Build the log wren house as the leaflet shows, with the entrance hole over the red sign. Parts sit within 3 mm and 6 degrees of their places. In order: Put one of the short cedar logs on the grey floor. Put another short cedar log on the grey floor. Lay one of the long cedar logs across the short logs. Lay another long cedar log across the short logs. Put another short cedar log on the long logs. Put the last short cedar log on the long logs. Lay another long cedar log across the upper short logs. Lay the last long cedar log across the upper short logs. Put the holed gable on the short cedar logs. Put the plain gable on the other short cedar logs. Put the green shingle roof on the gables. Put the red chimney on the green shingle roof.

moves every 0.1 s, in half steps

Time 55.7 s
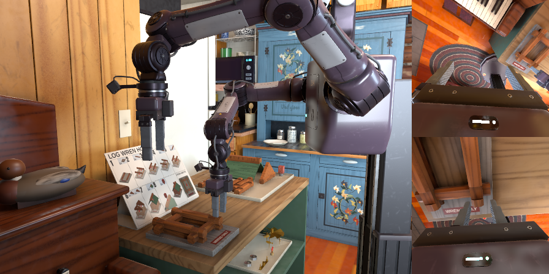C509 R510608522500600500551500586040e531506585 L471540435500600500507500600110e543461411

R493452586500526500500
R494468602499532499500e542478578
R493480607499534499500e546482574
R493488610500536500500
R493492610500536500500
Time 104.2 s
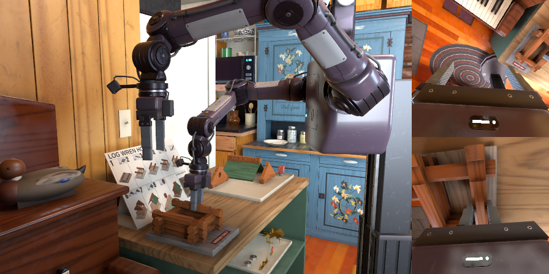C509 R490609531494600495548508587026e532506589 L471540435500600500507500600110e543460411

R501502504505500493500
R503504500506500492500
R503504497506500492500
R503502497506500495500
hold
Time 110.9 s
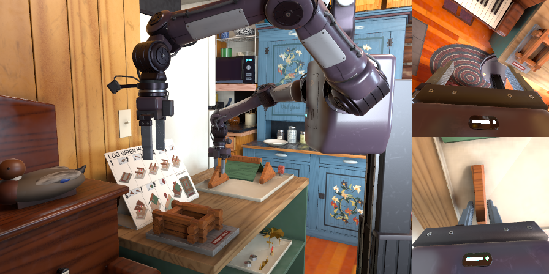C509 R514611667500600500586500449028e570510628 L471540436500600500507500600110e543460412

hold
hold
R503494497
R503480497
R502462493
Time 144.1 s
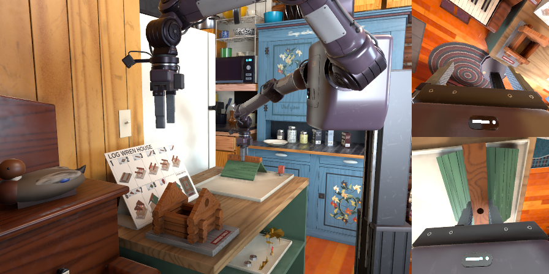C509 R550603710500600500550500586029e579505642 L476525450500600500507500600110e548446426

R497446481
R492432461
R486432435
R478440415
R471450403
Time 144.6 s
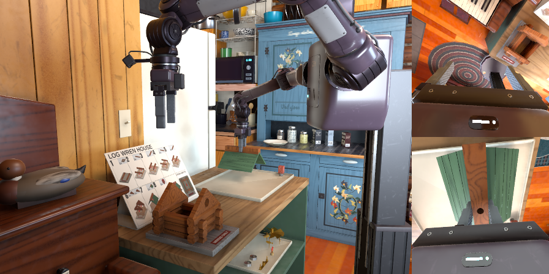C509 R545587696500600501550499586029e596491648 L476525450500600500507500600110e548446426

R467462399
R465472397
R467476399
R468476397
R468476397500498500500
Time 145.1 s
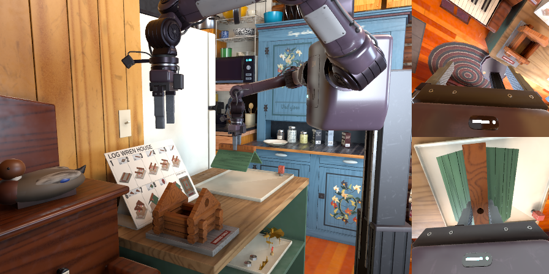C509 R536580668500600501550499586029e604490649 L476525450500600500507500600110e548446426

R468476397
R468478397
R468478397
R468478397
R468478400e452488494 Le493502507
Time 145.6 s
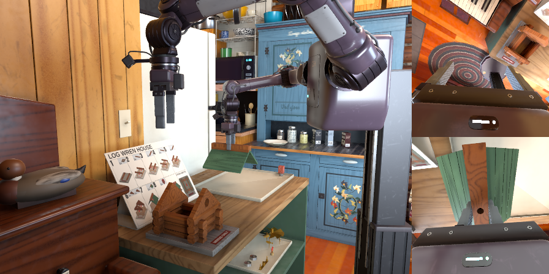C509 R526575641500600501550499587029e598489649 L476525450500600500507500600110e548446426

R469476399e444486491
R468474397e438486488
R468476395e432480483
R468476397e425464476
R467478399e423454470
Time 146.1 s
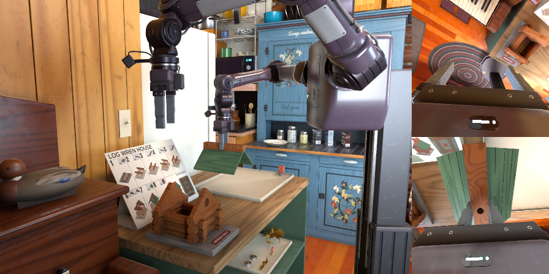C509 R517569613500600501550499587029e582483645 L476525450500600500507500600110e548446426

R468476400e420456461
R469476399500498500500e423454456
R471478400e422466448
R468476400e426468443
R469478399e427468436
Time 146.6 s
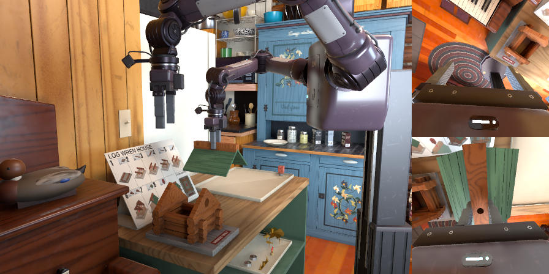C509 R507564586500600501549499587029e562473633 L476525450500600500507500600110e548446426

R468476400e431468428
R468478400
R468478400499498501500e442482423
R469476399e449474415
R469476402e453478411
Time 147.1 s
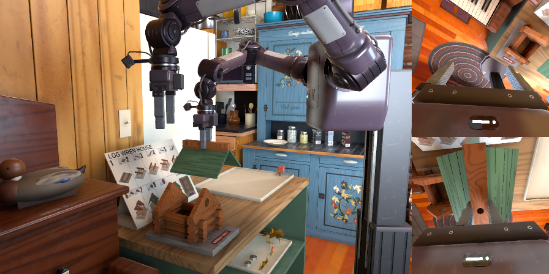C509 R498558558500600501549499587029e546465612 L476525450500600500507500600110e548446426

R469478402e456492411
R469480402e460500407
R468488400e465502400
R469500402
R472520408
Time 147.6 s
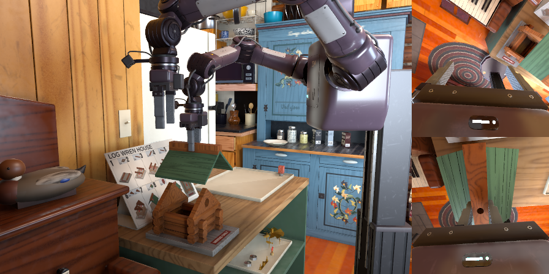C509 R488556530501600501549499587029e536464587 L476525449500600500507500600110e548445426

R474542416
R481560439
R488572465
R497564487
R501546499
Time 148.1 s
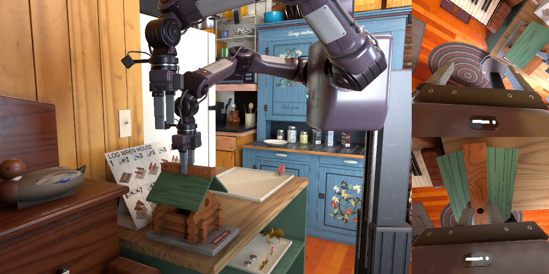C509 R484573517500600501548499588029e532476569 L476525449500600500507500600110e548445426

R502522506
R504506504
hold
hold
hold
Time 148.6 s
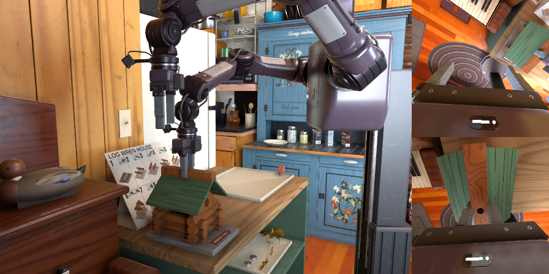C509 R484575517500600501548499588029e532478569 L476525449500600500507500600110e548445426

hold
hold
R502496506
R501496504
hold
hold
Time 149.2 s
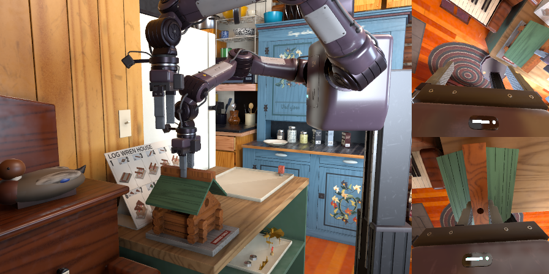C509 R483575518500600501548499587029e532478569 L476525449500600500507500600110e548445426

hold
R504498504496500496500
R504500507492498491500
R504504507493498493500
R502508506498500494500
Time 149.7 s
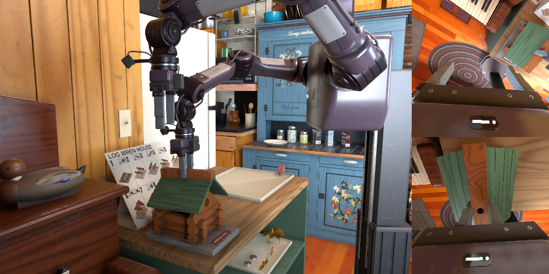C509 R483576519505600497548500588029e531479570 L476525449500600500507500600110e548445426

R500508506499500496500
R497504505
R500504503501500504500
R504508502504500507500
R507514502504500507500
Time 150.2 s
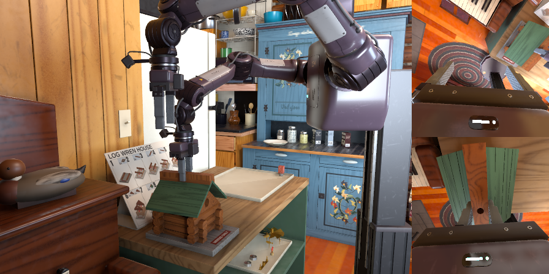C509 R482579519504600499548500588029e531481569 L476525449500600500507500600110e548445426

R510518502504502507500
R508518501502502506500
R506514500
R503506503
hold
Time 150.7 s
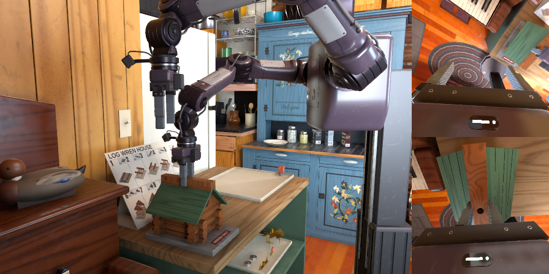C509 R483583519500600500549500587029e531483568 L476525449500600500507500600110e548445426

hold
hold
R504500504500500500510
hold
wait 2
R504500502
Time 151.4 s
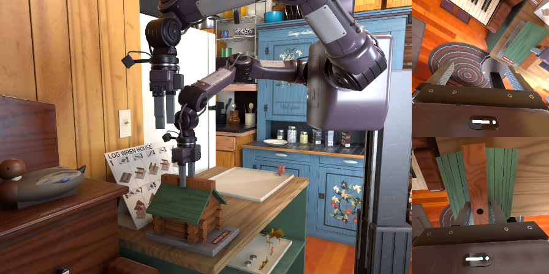C509 R483583519500600500548500587039e531483569 L476525449500600500507500600110e548445426

hold
R504488502
R504472502
R511454512500502500500
R523442533500506500500
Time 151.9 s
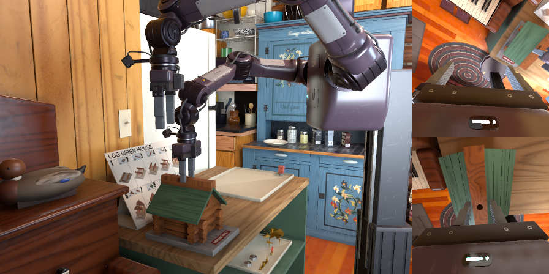C509 R484578519500600500549499587039e531480571 L476525449500600500507500600110e548445426

R538446558499514501500e508458573
R552464583500520500500
R561484596500522500500
R562500597500522500500
R564508596500522500500
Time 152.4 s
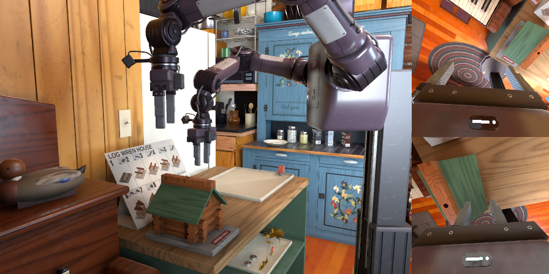C509 R497570541499600500563501577039e537473598 L476525450500600500507500600110e548446426

R562512595500522497500
R561512593500524497500e546504588
R562514595500524500500e553506584
R562514595500522500500e559508579
R562514595501522499500
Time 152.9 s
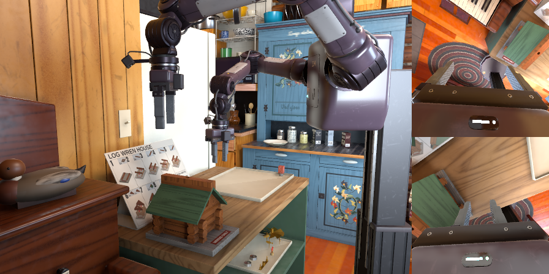C509 R513574566500600500579500562039e551474623 L476525449500600500507500600110e548446426

R562512595501522499500
R562512595500522500500
R559514594500524500500
R561514593500524500500
R562514595501522499500
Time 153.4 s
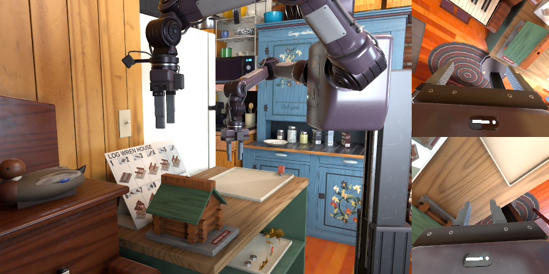C509 R530578592499600500590501543039e577481643 L476525450500600500507500600110e548446426

R561512593501522499500
R561512590500522500500
R561514590500522500500
R562514592500524500500
R561512593501524499500e600524495 Le493502507
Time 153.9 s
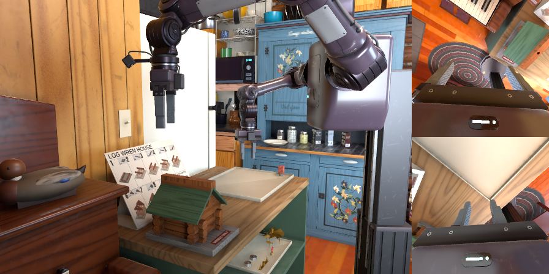C509 R546582618500600499597501522039e610492649 L476525450500600500507500600110e548446426

R561512593501522499500e584508490
R561514593503522500500e577498485
R560512592501524501500e566486484
R560512592500524500500e555486484
R562512592501522499500e546496483
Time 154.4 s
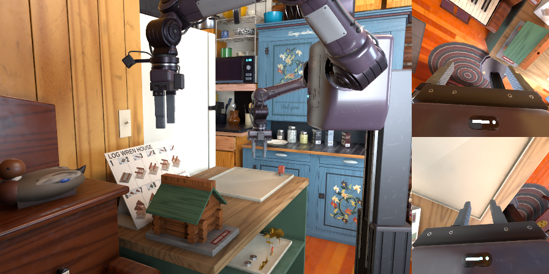C509 R563586644500600499600500500039e632491644 L476525450500600500507500600110e547446426

R560512592503522500500
R560512592501524501500
R560512592500524500500
R561512590500522500500e510502496
R561512590500522500500e503504497
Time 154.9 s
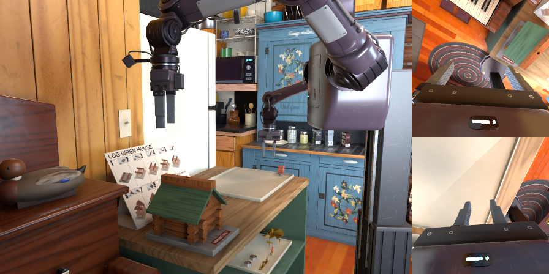C509 R579590670500600500598500479039e640490641 L476525450500600500507500600110e547446426

R561514590501522499500e494502500
R558516590503522500500e484500509
R558520590501522501500e475504511
R558526587500522500500e461508516
R553538578501522499500
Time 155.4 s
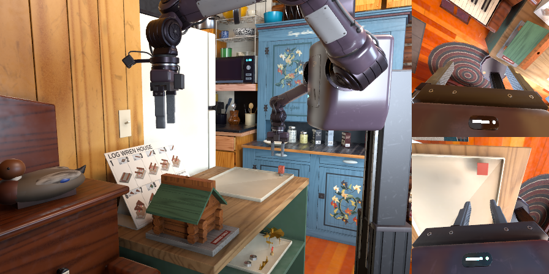C509 R595595695500600499591500459039e635491643 L476525450500600500507500600110e547446426

R545548569503518500500
R534548550503512500500
R518542527e445502514
R508528506e464496511
R506510498500502500500
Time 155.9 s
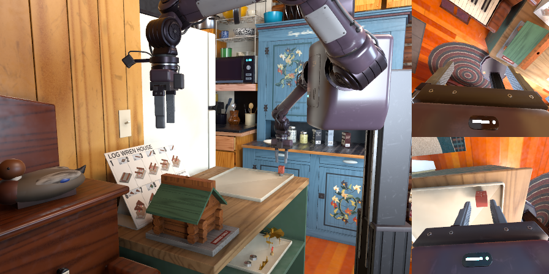C509 R602607707500600500587500450039e621493647 L476525450500600500507500600110e547446426

hold
hold
hold
hold
hold
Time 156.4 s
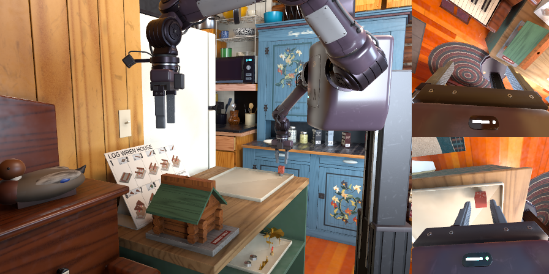C509 R603608707500600500586500449039e621493647 L476525450500600500507500600110e547446426

R499496493
R499496490
hold
hold
hold
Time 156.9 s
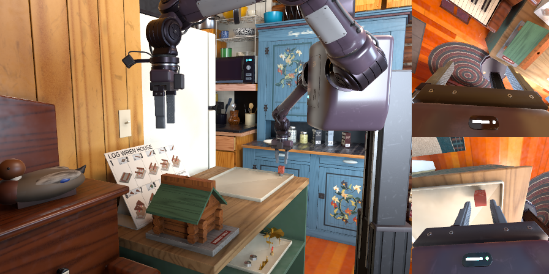C509 R602608706500600500586500449039e622493647 L476525450500600500507500600110e547446426

hold
R501508499
R501520499
R501532499503500500500
R500540500
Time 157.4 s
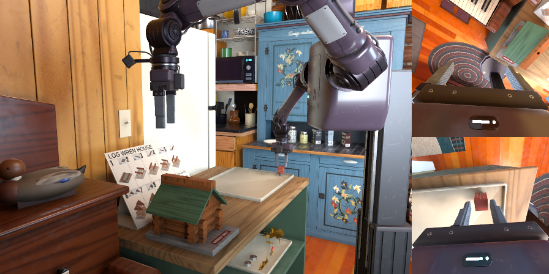C509 R602613707500600501586501449039e618493648 L476525450500600500507500600110e547446426

R503536497
R505526493
R502512496500500500500
hold
hold
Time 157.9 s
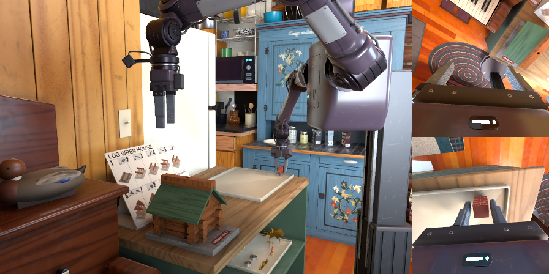C509 R602619706500600500586500449039e609494649 L476525450500600500507500600110e547446426

R503496497500500500460
hold
hold
hold
hold
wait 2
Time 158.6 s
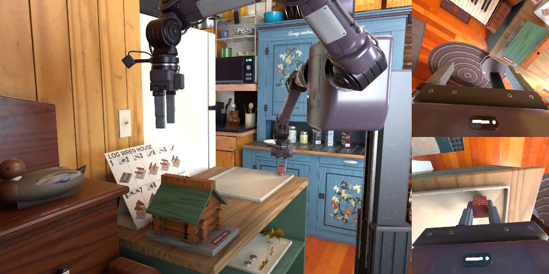C509 R602619706500600500586500450027e609494649 L476525450500600500507500600110e547446426

R503488497
R503472497
R496450490501500501500e548476497
R490430480e563468493 Le496498504
R479426458
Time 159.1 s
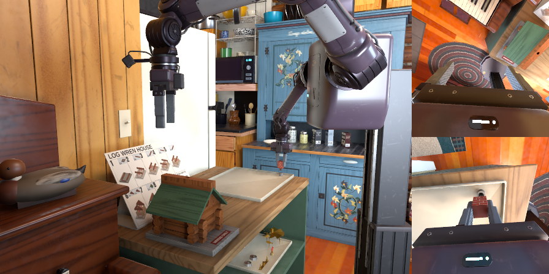C509 R601609704500600501586501449027e620489647 L476525450500600500507500600110e547445426

R463432434
R450444419
R447458413497500500500
R446468409
R445474407
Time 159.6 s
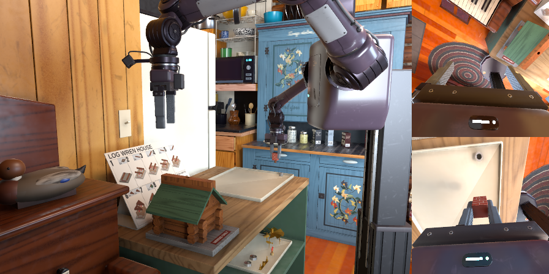C509 R588595684500600501586500450027e635483643 L476525450500600500507500600110e547446426

R445478407
R445478407e504508499
R445476407
R445476407
R446478406500498500500
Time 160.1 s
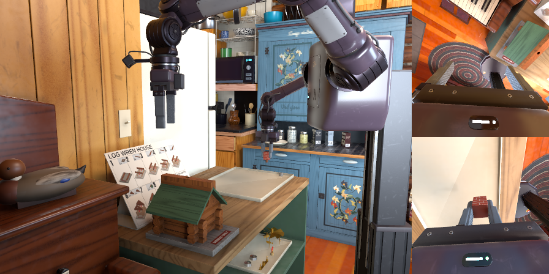C509 R572589659500600501586500449027e635483643 L476525450500600500507500600110e547446426

R445478407
R445478410
R446478409
R446476409
R445476407
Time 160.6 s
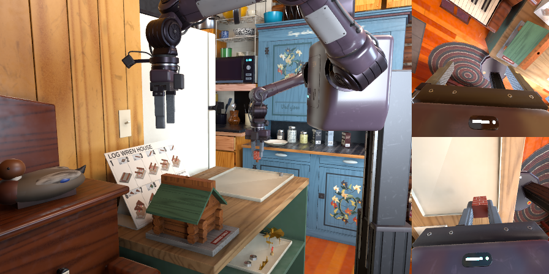C509 R557583634500600501587501450027e624486647 L476525450500600500507500600110e547446426

R445476407
R446478409
R446478409
R446476409e395514499
R446476409e390506490
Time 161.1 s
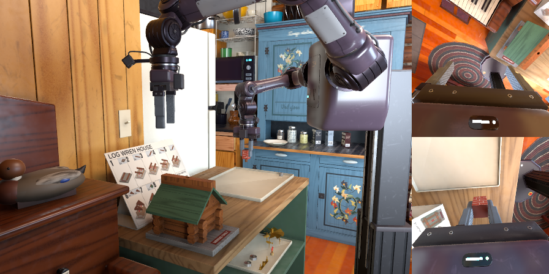C509 R541577609500600501587500450027e600491649 L476525450500600500507500600110e548445426

R445478407e385498482
R446478406497498500500e384486472
R446476409e388468460 Le495502507
R446476409e391454449
R447476410e396448437
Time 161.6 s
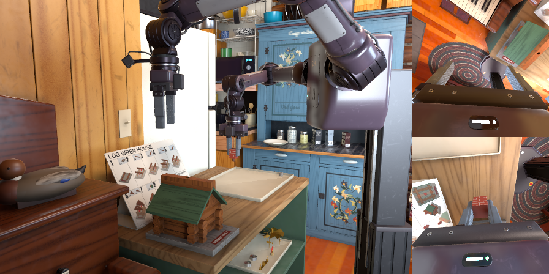C509 R525571584500600500587500451027e570485640 L476525450500600500507500600110e548445426

R448476408e403438423
R446476409e413434414
R446474412e426440410
R447476410e433464409
R447478410e440486411
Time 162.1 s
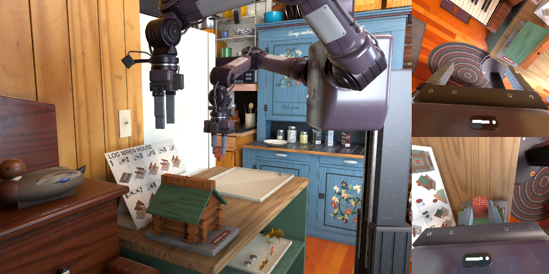C509 R510565560500600500587500451027e548469618 L476525449500600500507500600110e548445426

R446476412e446492409
R446478412e453494405
R446480409e461486396
R447484410e469484389
R446488412
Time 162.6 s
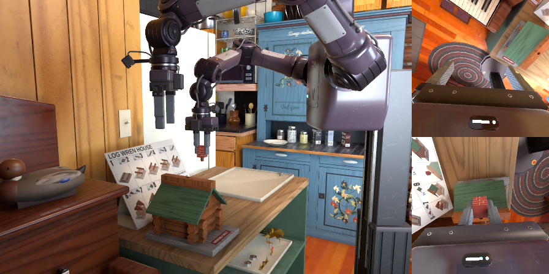C509 R494560535501600500587499451027e537465591 L476525449500600500507500600110e548445426

R450504419
R456522429
R470534451
R486536478
R497526497
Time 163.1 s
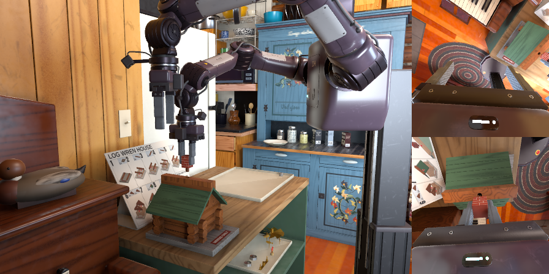C509 R483566517500600500587500451027e533472570 L476525449500600500507500600110e548445426

R503510503
R504500504501498501500
hold
R503498500500500500500
R503504503498502494500
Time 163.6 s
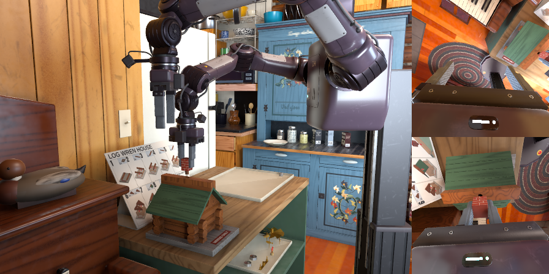C509 R483567518500600500588500452027e532473570 L476525449500600500507500600110e548445426

R504512504494500487500
R502514506490500482500
R501514507490500482500
R501508507492500488500
R504502504
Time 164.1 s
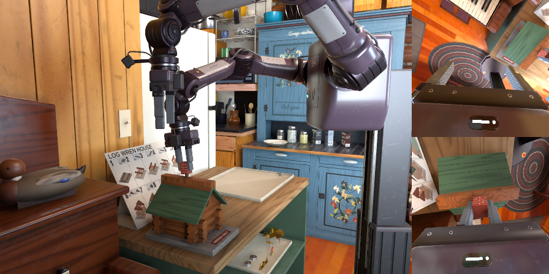C509 R482571518514599493586485452027e532478567 L476525450500600500507500600110e548445426

R503502503
R500502503
R501504501504500507500
R506506500510500518500
R506510500511500522500
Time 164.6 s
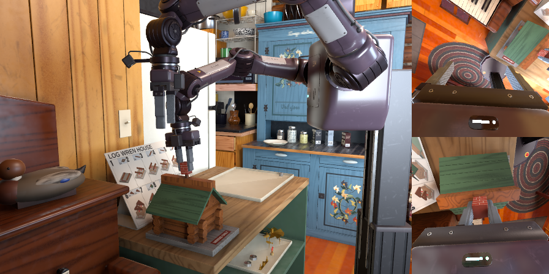C509 R483571518508600496587491452027e532478568 L476525449500600500507500600110e548445426

R506512500507500517500
R506510500504500510500
R504508502
R504506502
hold
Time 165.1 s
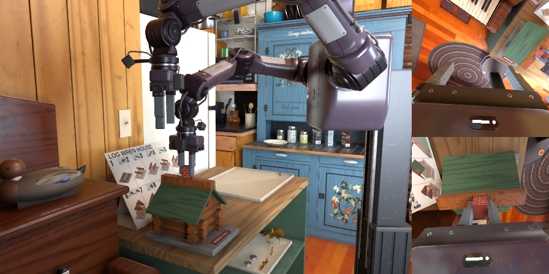C509 R483574518500600500588500452027e532478569 L476525449500600500507500600110e548445426

hold
R504500502500500500513
hold
hold
hold
hold
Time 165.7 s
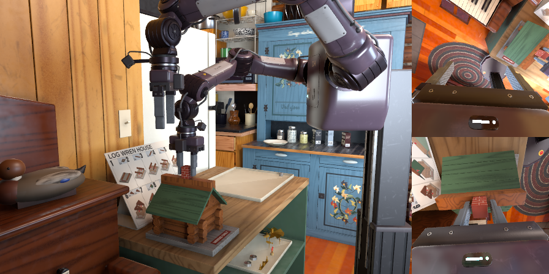C509 R483574518500600501588500452040e532478569 L476525449500600500507500600110e548445426

hold
R503494503
R503480503
R504462504e504478499
R509440510e507464507
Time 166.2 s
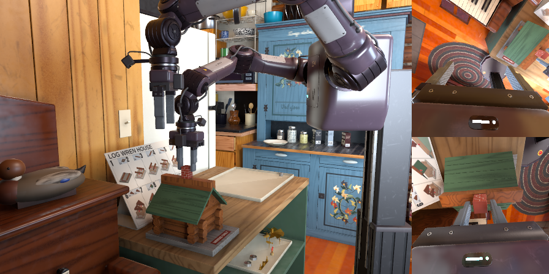C509 R483569519500600500588501452040e532475570 L476525449500600500507500600110e548445426

R519426521500500500530e510454523
R533426543
R548434564e521446572
R558446577e531444580
R563460583e534458584
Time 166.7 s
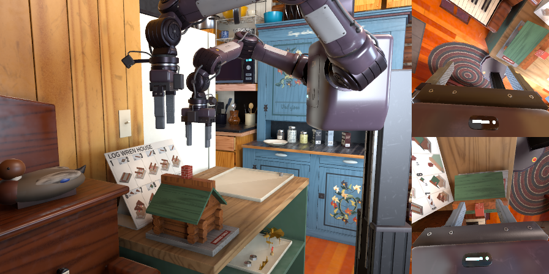C509 R494551533499600500588501452069e538460587 L476525450500600500507500600110e548445426

R564474585
R563488583
R556512573
R545530559
R526538536
